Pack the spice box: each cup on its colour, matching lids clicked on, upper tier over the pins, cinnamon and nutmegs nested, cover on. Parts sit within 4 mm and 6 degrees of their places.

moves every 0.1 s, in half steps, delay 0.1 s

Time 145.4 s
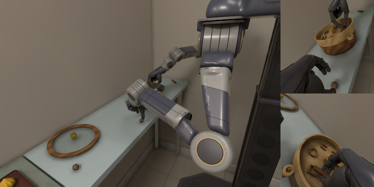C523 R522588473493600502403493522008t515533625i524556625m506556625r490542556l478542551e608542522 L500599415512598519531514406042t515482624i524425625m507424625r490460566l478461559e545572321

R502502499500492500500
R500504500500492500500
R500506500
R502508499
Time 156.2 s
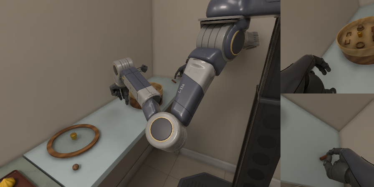C523 R586601548500600500433500574000t533578594i529610622m506540564r490538559l478538555e674528498 L478583423506599511546507412042t515482625i524424625m506425625r490460566l479461559e519565330

L451508401495492503500e531494461
L451508401495492503500e528494465
R502498499 L451510401494490501500e526492469
L451510401494490501500e522490474
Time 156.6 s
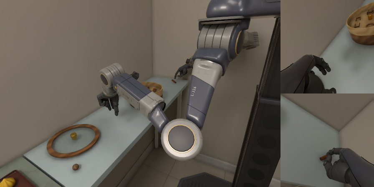C523 R586601548500600500432500574000t533578594i529610622m506540564r490538559l478538555e674528499 L468586401503600508552505415042t515482625i524424625m506425625r490460566l479461559e526564321

L453510400495492503500e518488476
L453510400495492503500e515486478
L451510401495492503500e507486480
L452512403494492501500e503486482
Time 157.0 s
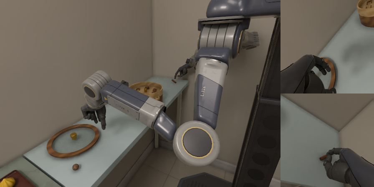C523 R586601548500600500432500574000t533578594i529610622m506540564r490538559l478538555e674528498 L457588379502600504558503418042t515482625i524424625m506425625r490460566l479461559e531562315

L452516403496492500500e501484486
L454520404497494502500e498484489
L457526410497494502500e495488491
L469532430
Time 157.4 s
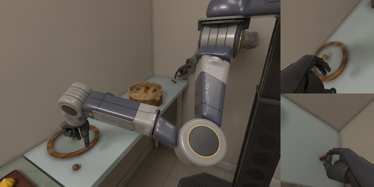C523 R586601548500600500432500574000t533578594i529610622m506540564r490538559l478538555e674528499 L446592358501600501562501422042t515482625i524424625m506425625r490460566l479461559e531558312

L481534456
L491522480
hold
hold
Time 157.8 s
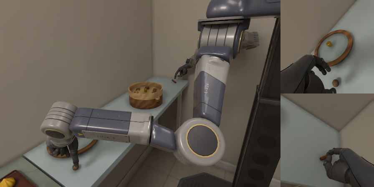C523 R586601548500600500432500574000t533578594i529610622m506540564r490538559l478538555e674528499 L441598347501600500563500423042t515482625i524424625m506425625r490460566l479461559e530558312

hold
L503500498
hold
hold
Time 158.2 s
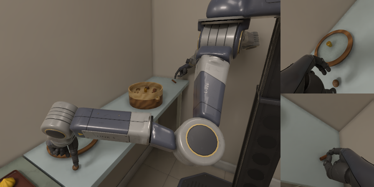C523 R586601548500600500432500574000t533578594i529610622m506540564r490538559l478538555e674528499 L441598347500600500563500423042t515482625i524424625m506425625r490460566l479461559e530558312

R503500501
hold
hold
hold
R502512499e494500506
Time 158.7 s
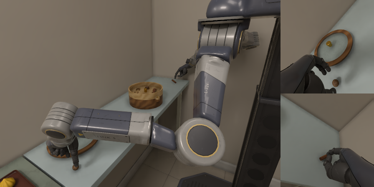C523 R587601549500600500432500574000t533578594i529610622m506540564r490538559l478538555e674528499 L441598347500600500563500423042t515482625i524424625m506425625r490460566l479461559e530558312

R502524499e492504507
R502528499e492504507
R501524497e493498508
R502514487e500490504
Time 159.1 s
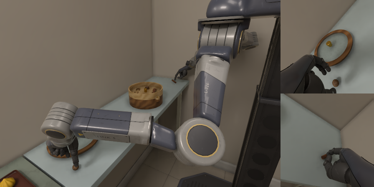C523 R587605548500600500432500574000t533578594i529610622m506540564r490538559l478538555e673529500 L441598347500600500563500423042t515482625i524424625m506425625r490460566l479461559e530558312

R501504474e503488501
R503500466e505488497
R503500461e506492494
R504500459e505484497
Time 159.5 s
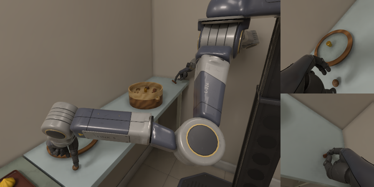C523 R587607544500600500432500574000t533578594i529611621m506540564r490538559l478538555e673526500 L441598347500600500563500423042t515482625i524424625m506425625r490460566l479461559e530558312

R502500460e502476503
R502502464i500498500e500476507
R501498469e498478508
R501486481i500498501e495466512
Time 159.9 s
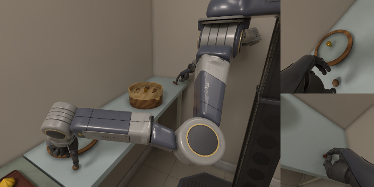C523 R587607536500600500433500574000t533578594i529611621m506540564r490538559l478538555e674523499 L441599347500600500563500423042t515482625i524424625m506425625r490460566l479461559e530558312

R503472494i500498501e497454511
R503456501i500501500
R500446500
R502450499
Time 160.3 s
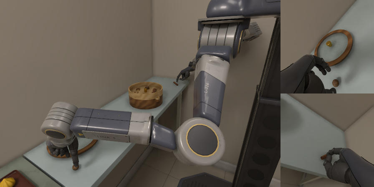C523 R587601533500600500432500574000t533578594i529609622m506540564r490538559l478538555e674514501 L441598347500600500563500423042t515482625i524424625m506425625r490460566l479461559e530558312

R502464499
R502480499
hold
hold
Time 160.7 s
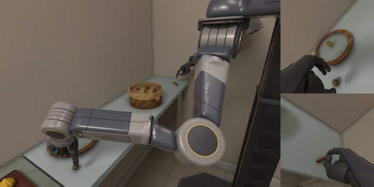C523 R587594533500600500433500574000t533578594i529610621m506540564r490538559l478538555e673506501 L441598347500600500563500423042t515482625i524424625m506425625r490460566l479461559e530558312

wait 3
Rt500494508i499499501m500499504
Rt497473524i498498502m500499523r500500501
Rt490436531i496497502m500526552r500500502l501500502
Rt487426521i496496502m500559554r500501505l501501503
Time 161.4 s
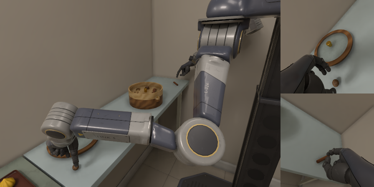C523 R587593533500600500432500574000t532570605i528609622m506538572r490538559l478538555e673506501 L441598347500600500563500423042t515482625i524424625m506425625r490460566l479461559e530558312

Rt486440505m501558534l501500503
Rt490466496
Rm501518499l500500501
Rm500510499r500501501l500501501
